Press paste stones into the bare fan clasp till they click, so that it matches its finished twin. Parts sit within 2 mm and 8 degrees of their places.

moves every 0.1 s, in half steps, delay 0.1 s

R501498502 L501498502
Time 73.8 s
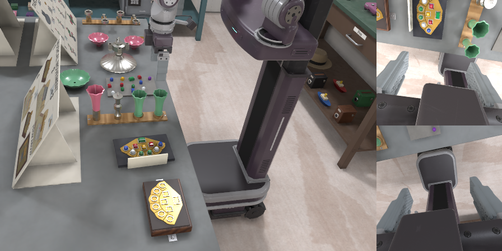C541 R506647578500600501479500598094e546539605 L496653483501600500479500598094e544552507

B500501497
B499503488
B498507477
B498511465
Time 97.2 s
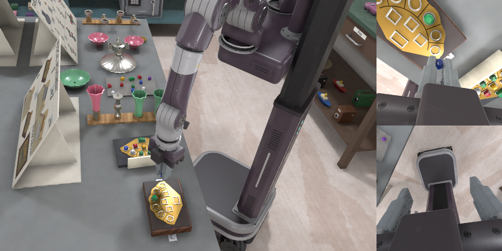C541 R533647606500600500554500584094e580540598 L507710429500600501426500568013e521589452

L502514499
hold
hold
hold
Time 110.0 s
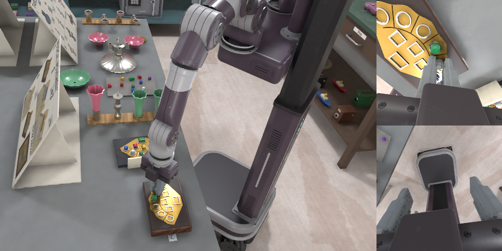C541 R533647606500600500554499584094e580540598 L503717422500600500415500553017e520598449

L501498502
L502488503
L501466506
L497450523499502503500
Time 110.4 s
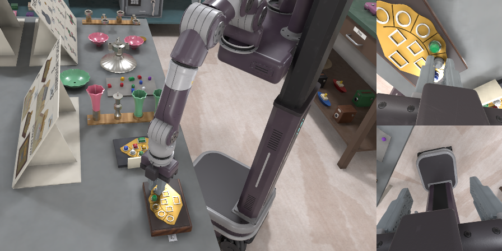C541 R533647606500600500554499584094e580540598 L503716422501600500415500553018e520597450

L491442555501504502500
L487446583500506500500
L484458599500508500500
L483468609502510499500
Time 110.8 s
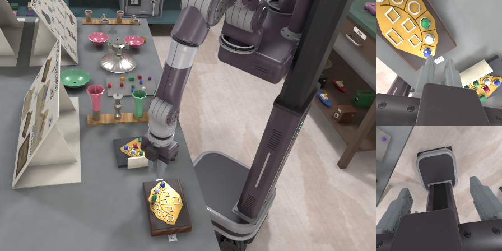C541 R533647606500600501554499584094e580540598 L501705432499600499417500555018e518584456

L483474609502510499500
L483474609502510499500
L484474611503510501500
L485476613503510501500
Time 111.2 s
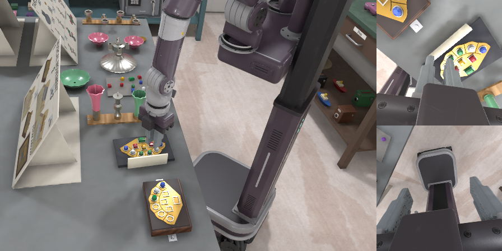C541 R533647606501600501554499584094e580540598 L497699455500600499421501561018e513575470

L484476611502510499500
L482476612502510499500
L482478612503510501500
L483482614503510501500
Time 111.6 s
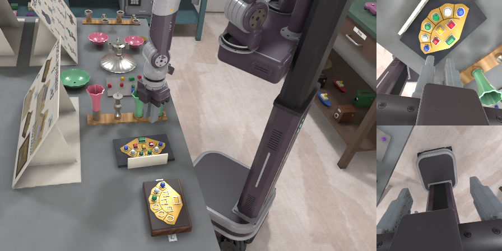C541 R533647606501600501554499584094e580540597 L494694478500600499426501567018e507568486

L483484614502510499500
L481488615502510499500
L481492615501510502500
L483498614501510502500
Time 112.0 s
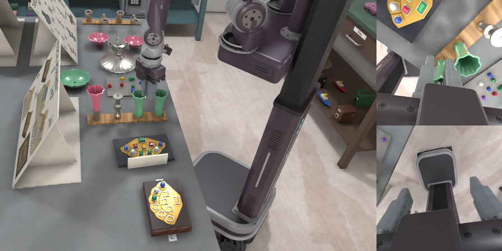C541 R532647606501600501554499584094e580540597 L490691502500600499431501572018e503565504

L483504614503512501500
L485514613503512501500
L485522613503510501500
L484528611503510501500
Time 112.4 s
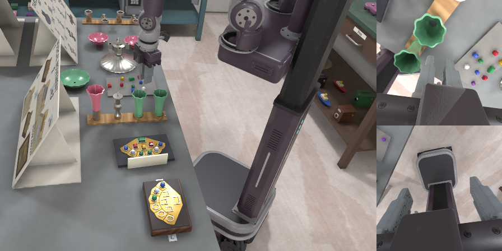C541 R533647606500600500554499584094e580540597 L486692525500600499437501578018e501567523

L484534608503510501500
L484540608503510501500
L486544607503510501500
L486548603503510501500
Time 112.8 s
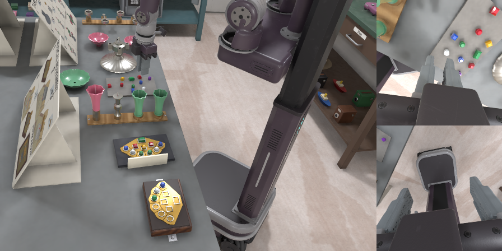C541 R532647606500600500554499584094e580540597 L482699548500600499443501582018e500575540

L487554597503510501500
L489558584
L492558564503504501500
L495550538
